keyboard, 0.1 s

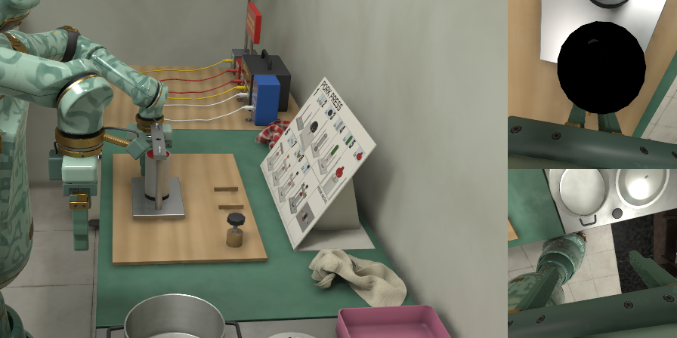R -212 577 938, 0 100 0, 17 0 -99, 110. L -201 850 1653, 0 100 1, -99 0 -16, 17. Base. Camera 875, 4 45 89, 100 -8 0

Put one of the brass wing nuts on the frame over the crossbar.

L> r17 x8
